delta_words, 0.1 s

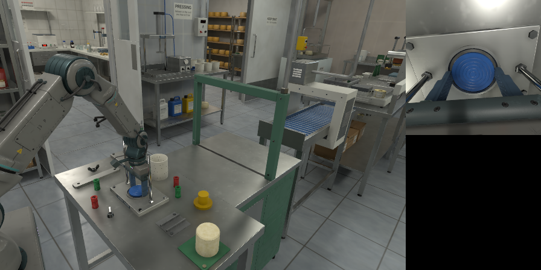R -234 626 883, -1 100 0, -71 0 71, 74. Base. Camera 663, 2 40 92, 100 -4 0

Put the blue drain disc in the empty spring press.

R down 1 tipaway 0 open 15 B500500500
